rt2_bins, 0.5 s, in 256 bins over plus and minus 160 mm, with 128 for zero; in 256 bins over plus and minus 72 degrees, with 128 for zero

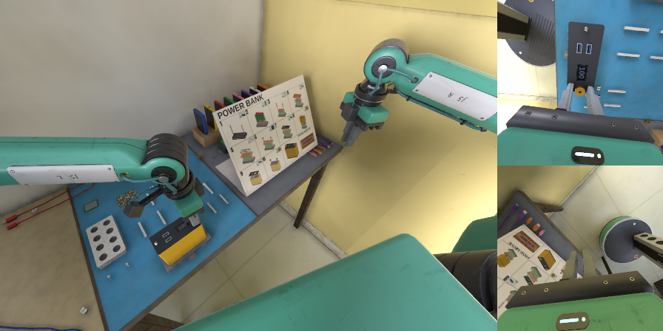R 437 -438 212, 0 0 -100, -99 14 0, 11. L 407 30 110, -1 0 -100, 96 29 -1, 27. Base. Camera 130 -29 559, 65 -23 -73, -33 -94 0

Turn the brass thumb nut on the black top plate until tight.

0 128 128 128 128 128 128 229 128 128 128 129 128 233 193 128 128 128
